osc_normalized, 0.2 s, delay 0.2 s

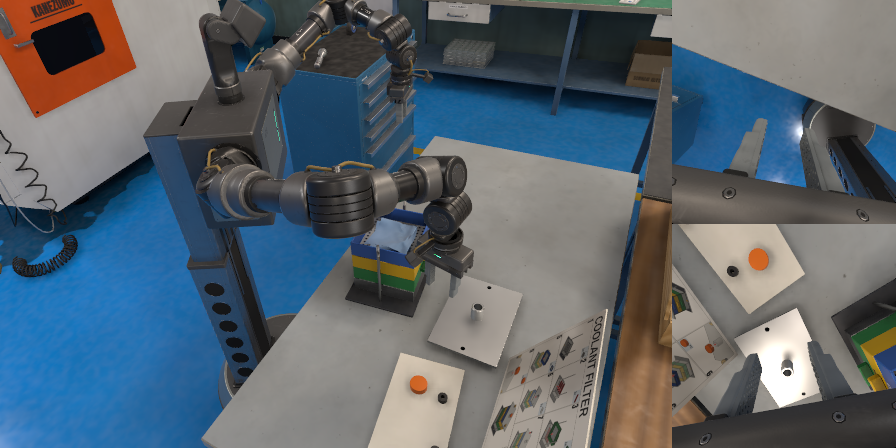R 525 -373 245, 0 0 -100, -74 67 0, 49. L 499 360 277, 0 0 -100, -35 -94 0, 35. Base. Camera 379 -1093 1041, -8 76 -64, 100 2 -9

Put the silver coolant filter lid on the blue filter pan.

[0.090, 0.051, -0.069, 0.006, 0.002, -0.225, 0.11, 0.000, 0.000, 0.000, 0.000, 0.000, 0.000, 0.35, 0.000, 0.000, 0.000]
